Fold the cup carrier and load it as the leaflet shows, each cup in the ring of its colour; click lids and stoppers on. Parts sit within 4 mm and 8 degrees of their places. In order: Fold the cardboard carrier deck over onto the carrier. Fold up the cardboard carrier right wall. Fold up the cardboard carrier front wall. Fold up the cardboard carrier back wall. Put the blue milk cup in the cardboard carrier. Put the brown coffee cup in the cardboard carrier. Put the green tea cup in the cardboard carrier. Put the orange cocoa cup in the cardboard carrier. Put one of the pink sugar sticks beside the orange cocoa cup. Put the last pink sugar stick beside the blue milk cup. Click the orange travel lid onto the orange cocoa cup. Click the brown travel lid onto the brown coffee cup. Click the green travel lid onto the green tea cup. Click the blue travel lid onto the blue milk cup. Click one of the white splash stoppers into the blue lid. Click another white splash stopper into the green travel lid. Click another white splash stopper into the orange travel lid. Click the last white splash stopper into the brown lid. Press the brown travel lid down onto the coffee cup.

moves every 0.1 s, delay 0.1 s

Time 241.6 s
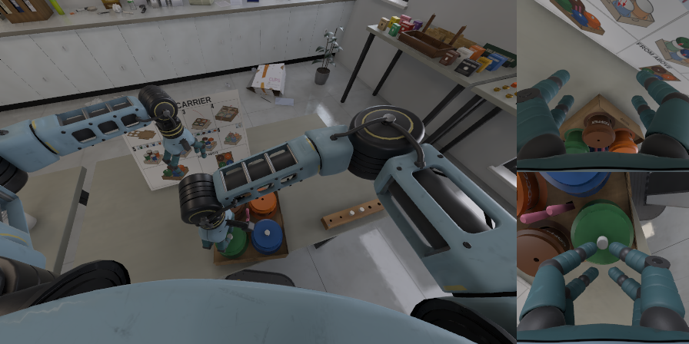C556 R475622285500600500482500402013t519486631i519515631m481515631r481487631e548550301 L441617343500600500563500578079t519548631i519453631m481452631r481548631e389553288 E506556

Rt500504500i500496500m500496500r500505500
Rt500504500i500496500m500496500r500505500
Rt500504500m500496500r500505500
Rt500504500i500496500m500496500r500503500
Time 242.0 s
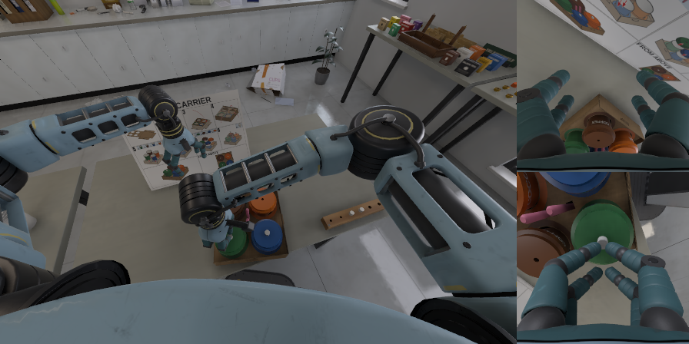C556 R475622285500600500482500402003t519491631i519510631m481510631r481493631e548550301 L441617343500600500563500578079t519548631i519453631m481452631r481548631e389553288 E506556

Rt500503500i500496500m500495500
R501500499
R501501499t500502499i500497499m500496498r500505498
R501505499t500504498i500495498m500494497r500507497
R501508499
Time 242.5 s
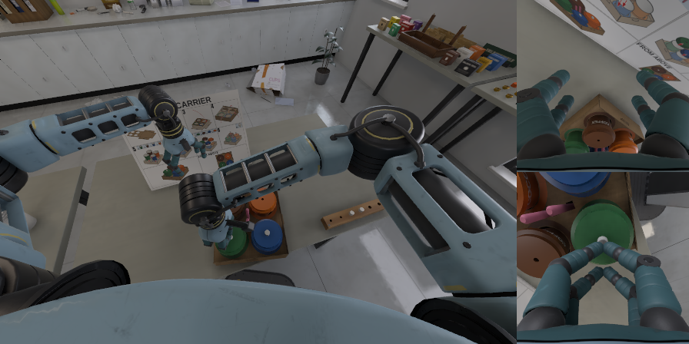C556 R475622285500600500482500402000t519494631i519508631m481507632r481494632e548550301 L441617343500600500563500578079t519548631i519453631m481452631r481548631e389553288 E506556

R500511499
R501512498t500504499i500492497m500492497r500509496
R501512498t500508497i500486493m500486493r500516492
R501511498t500510496i500482491m500482491r500520490
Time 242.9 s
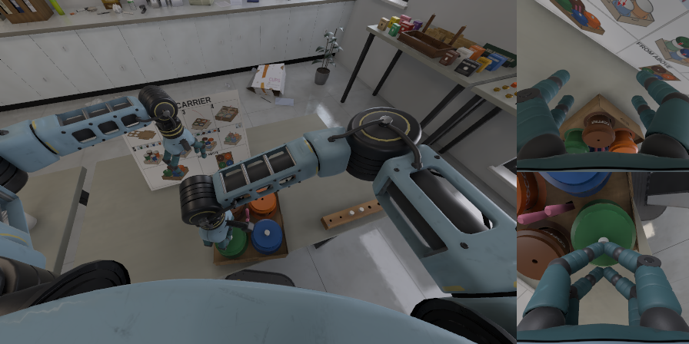C556 R475623285500600500483500402000t519496630i519508631m481507631r481495631e547551301 L441617344500600500563500578079t519548631i519453631m481452631r481548631e389553288 E506556

hold
Rm500482490
Rr500518490
hold
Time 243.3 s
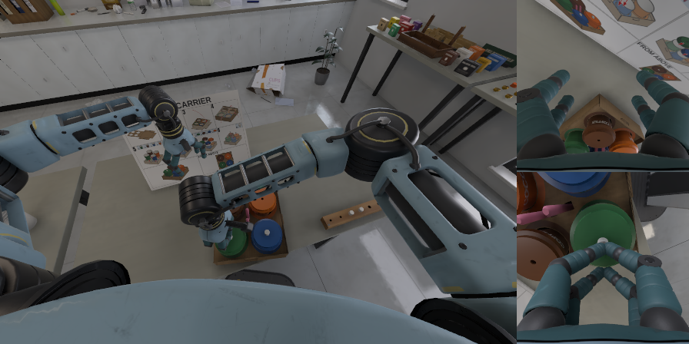C556 R475624285501600500483500402000t519498628i519508631m481507631r481496631e547551301 L441617344500600500563500578079t519548631i519453631m481452631r481548631e389553288 E506556

R501506499t500506498i500485493m500485492r500515491
R501498499t500496501i500496497m500497497r500502496
R501493499t500485502i500510500m500510499r500487499
R501491500t500481502i500514500m500515500r500483500
R501487499t500482502i500513501r500485501
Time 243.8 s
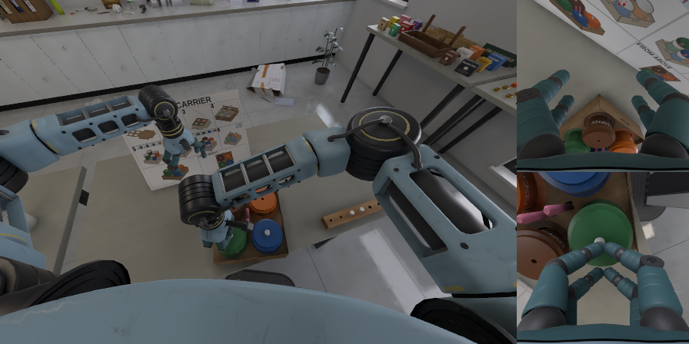C556 R475622285501600500483500402006t519489630i519511630m481510630r481491630e548551301 L441617344500600500563500578079t519548631i519453631m481452631r481548631e390553288 E506556

R501481499t500491501
R510480501t500498500
R527485505t500501500
R545493509
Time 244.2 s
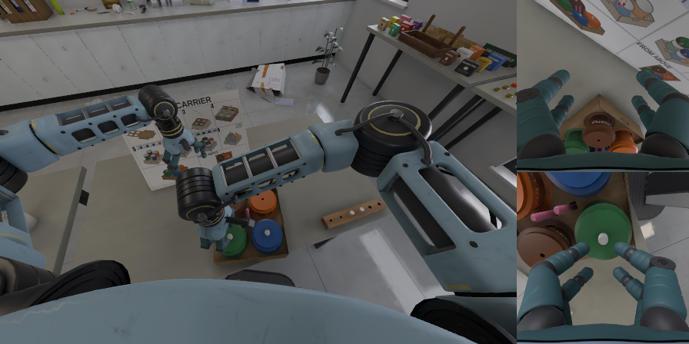C556 R477617285500600500483500402028t519477631i519521631m481522631r481479631e549548301 L441617343500600500563500578079t519548631i519453631m481452631r481548631e390553288 E506556

R559498513
R567500515
R570501515
R571502514
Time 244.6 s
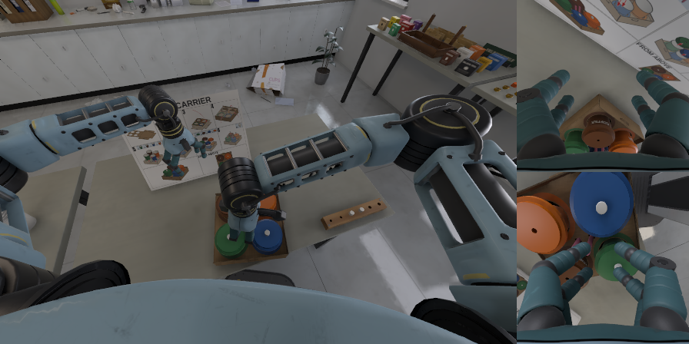C556 R495616290499600500482500402028t519478631i519521631m481522631r481478631e566546302 L441617343500600500563500578079t519548631i519453631m481452631r481548631e389553288 E506556

R570502515
R570504515
R571505515
R571507515
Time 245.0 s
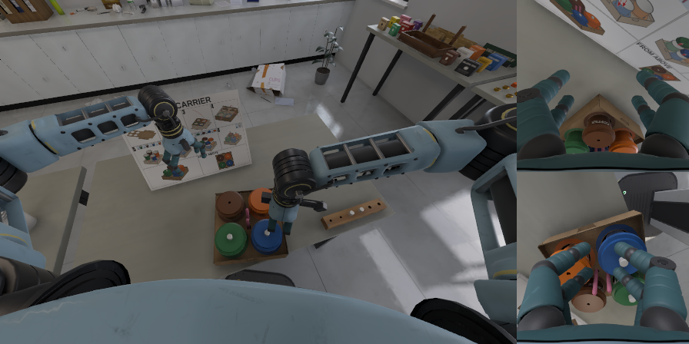C556 R518617295499600500483500402028t519478631i519521631m481522631r481478631e590545295 L441617343500600500563500578079t519548631i519453631m481452631r481548631e389553287 E506556

R571508515e556497455
R570510515
R570511515
R570513515
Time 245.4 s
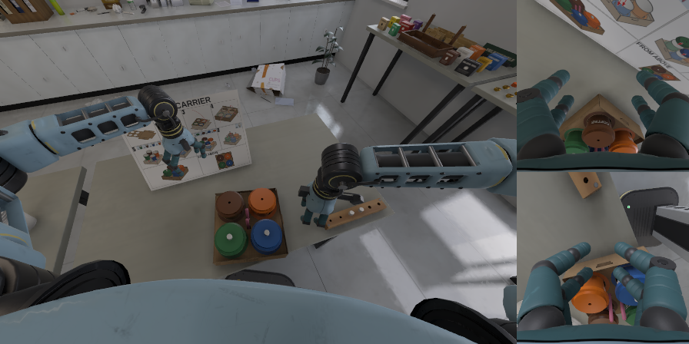C556 R540620301499600500483500402028t519478631i519521631m481522631r481478631e609544281 L441617343500600500563500578079t519548631i519453631m481452631r481548631e389553288 E506556

R570515516
R568517515
R566519514
R557522512
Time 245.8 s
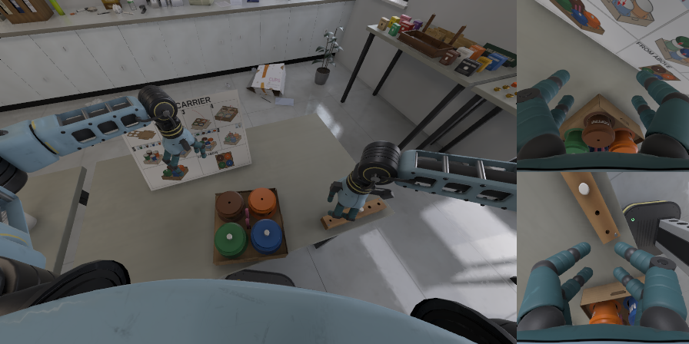C556 R563624306499600500483499402028t519478631i519522631m481522631r481478631e621546264 L441617344500600500563500578079t519548631i519453631m481452631r481548631e389553288 E506556

R542526508
R526524505
hold
hold
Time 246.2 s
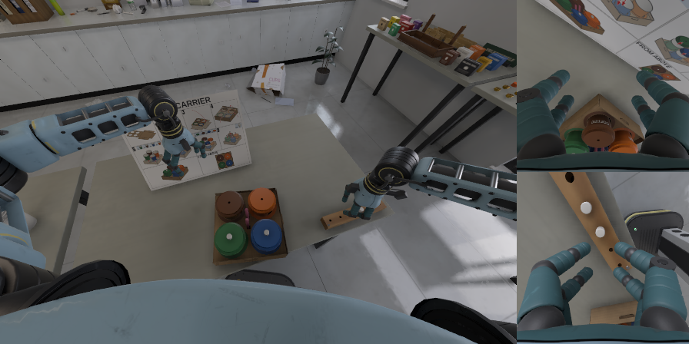C556 R576632309499600499483499402028t519478631i519522631m481522631r481478631e624549257 L441617344500600500563500578079t519548631i519453631m481452631r481548631e389553288 E506556

hold
R500500499
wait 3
R499499499
hold
hold
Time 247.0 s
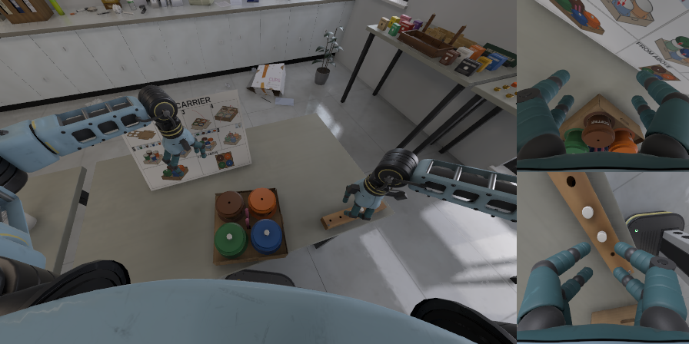C556 R577633310500600500482500402028t519478631i519522631m481522631r481478631e624549257 L441617344500600500563500578079t519548631i519453631m481452631r481548631e389553288 E506556

R499500499
hold
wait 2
R500512500
R500523500t500506500i500494500m500494500r500505500
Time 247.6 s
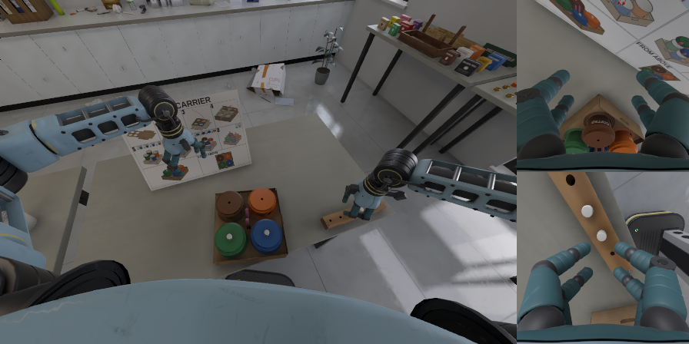C556 R576633310500600500483500402028t519478631i519522631m481522631r481478631e624549257 L441617344500600500563500578079t519548631i519453631m481452631r481548631e389553288 E506556

R501530500t500510500i500490500m500490500e494506514
R501528500t500505500i500495500m500493500r500505500
R500518499t500505500i500495500m500495500r500505500
Rt500503500i500497500m500497500r500505500
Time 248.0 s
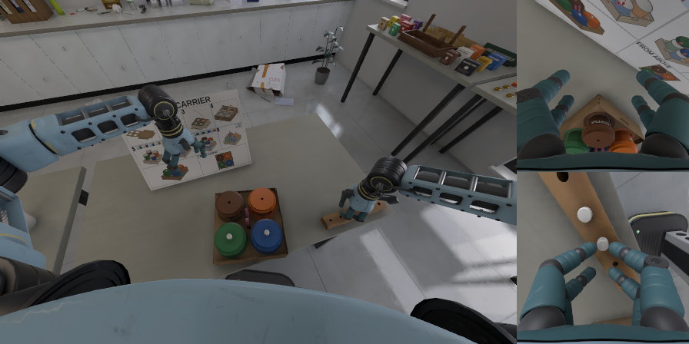C556 R577642310500600499482499402014t519485631i519515631m481514631r481483631e623551260 L441617344500600500563500578079t519548631i519453631m481452631r481548631e389553288 E506556

Rt500501500i500499500m500499500r500501500
Rt500504498i500492497m500493497r500506497
Rt500509496i500485493m500487494r500512494
Rt500511495i500482492m500484493r500515493
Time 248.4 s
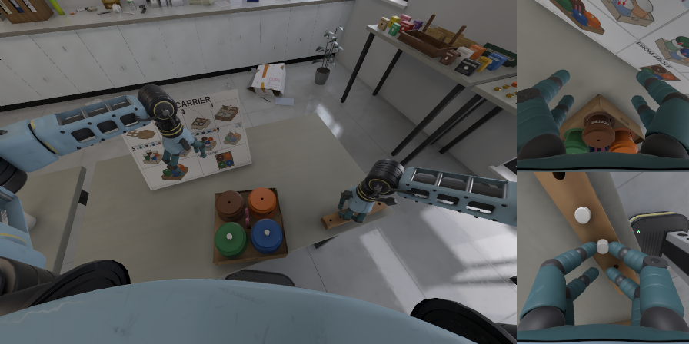C556 R576643310500600500482500402011t519487631i519513631m481510630r481488630e622551261 L441617344500600500563500578079t519548631i519453631m481452631r481548631e389553288 E506556

Rm500489495
Rt500511496m500491496
Rr500509496
hold
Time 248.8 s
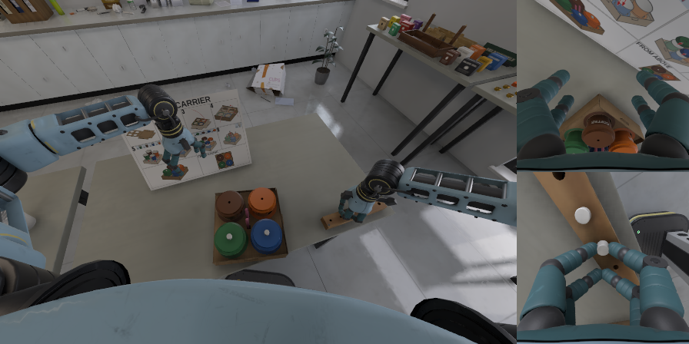C556 R576643310500600500482500402009t519488630i519513631m481505628r481493628e622551261 L441617343500600500563500578079t519548631i519453631m481452631r481548631e389553288 E506556

R500495499
R500485499
R495475500500501500500
R486467501500503500500
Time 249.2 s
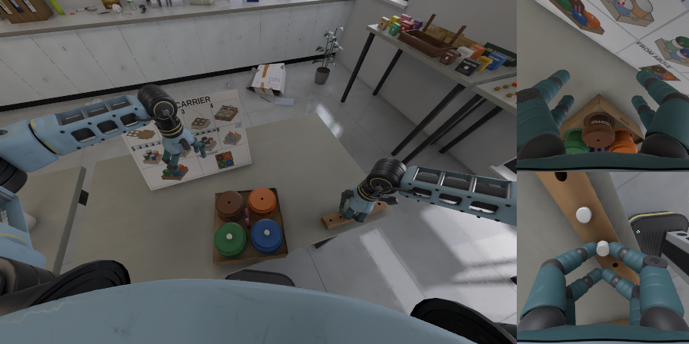C556 R576641310500600500482500402009t519488630i519513631m481505628r481493628e623551260 L441617343500600500563500578079t519548631i519453631m481452631r481548631e389553288 E506556

R471465502500505500500
R454468504500507500500
R440473505500508500500e479492541
R433478505500509500500e470492549
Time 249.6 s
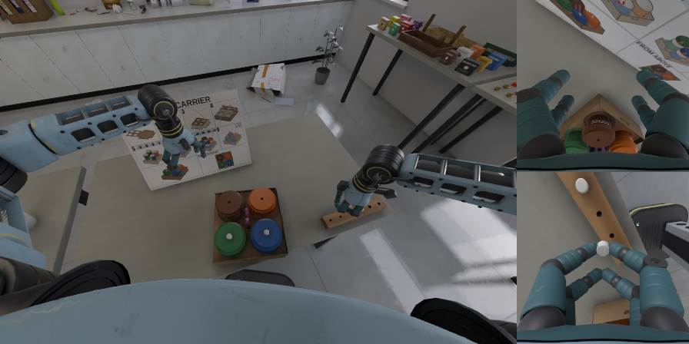C556 R566630311500600500477500403009t519488630i519513631m481505628r481493628e622548263 L441617344500600500563500578079t519548631i519453631m481452631r481548631e389553288 E506556

R431480505500510500500e466492550
R431481505500510500500e460495549
R431481505500510501500e456496546
R431482505500510501500e452495543
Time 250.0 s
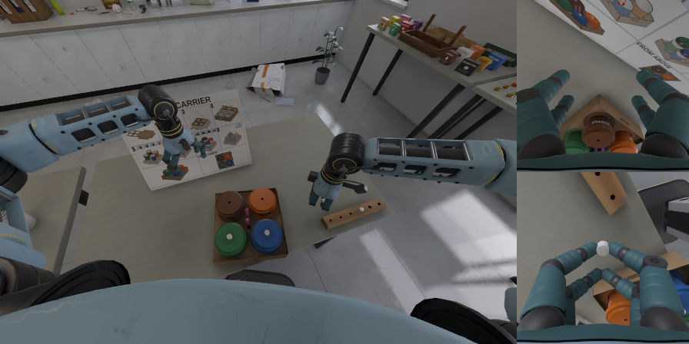C556 R544623313501600500466500406009t519488630i519513631m481505628r481493628e611546279 L441617343500600500563500578079t519548631i519453631m481452631r481548631e389553288 E506556

R431481505500509501500
R430481505500510501500
R431483504500509501500
R433485504501509501500
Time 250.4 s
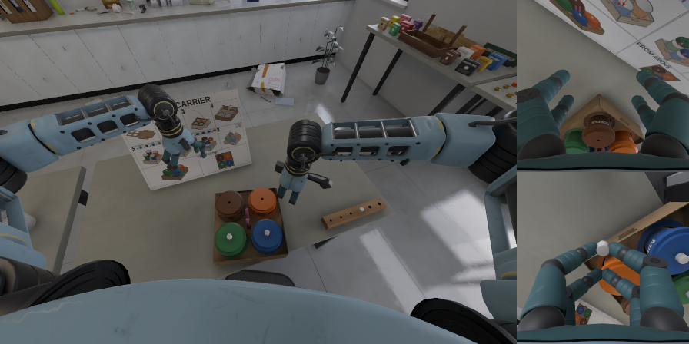C556 R521617315501600500456500410009t519488630i519513631m481505628r481493628e594544293 L441617343500600500563500578079t519548631i519453631m481452631r481548631e389553287 E506556

R441491504501508501500
R453501503501507501500
R469507502500505501500
R485507501
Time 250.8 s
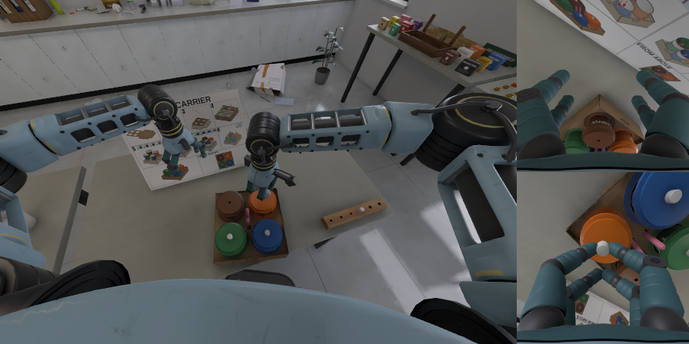C556 R502615316501600500448500415009t519488630i519513631m481505628r481493628e576544300 L441617343500600500563500578079t519548631i519453631m481452631r481548631e389553287 E506556

hold
R500501499501501501500
R501500499
hold
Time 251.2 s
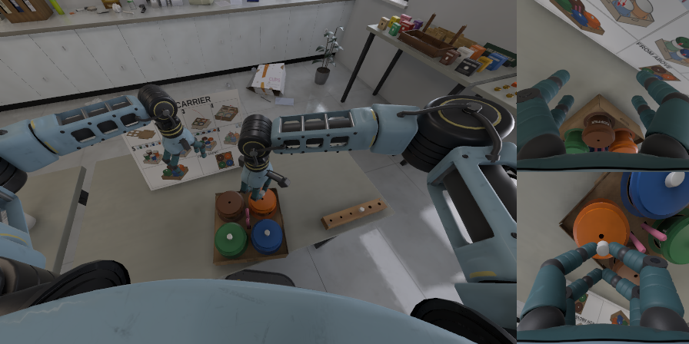C556 R499617316500600500446500416009t519488630i519513631m481505628r481493628e572546301 L441617343500600500563500578079t519548631i519453631m481452631r481548631e389553287 E506556

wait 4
R502499499
hold
hold
hold
